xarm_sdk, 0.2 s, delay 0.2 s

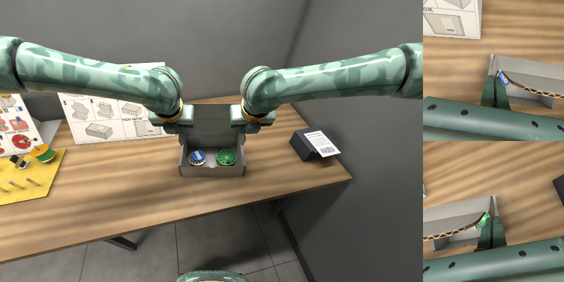R 523 -105 180, 37 -1 -93, 4 -100 2, 2. L 522 102 181, 37 0 -93, -5 -100 -2, 2. Base. Head 0 50. Camera 152 0 565, 64 0 -76, 0 -100 0
right.set_servo_cartesian([523.2, -105.1, 180.1, 178.6, -21.5, 2.8])
right.set_gripper_position(16)
left.set_servo_cartesian([521.7, 102.0, 180.6, -179.0, -21.5, -3.0])
left.set_gripper_position(16)
base.move(0.0, 0.0, 0.0)
head.move(0.1, 49.9)

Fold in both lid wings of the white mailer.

right.set_servo_cartesian([493.3, -101.8, 146.8, 181.1, -40.0, -1.6])
right.set_gripper_position(0)
left.set_servo_cartesian([491.6, 100.6, 146.3, -181.3, -39.7, 1.2])
left.set_gripper_position(0)
head.move(0.2, 49.9)
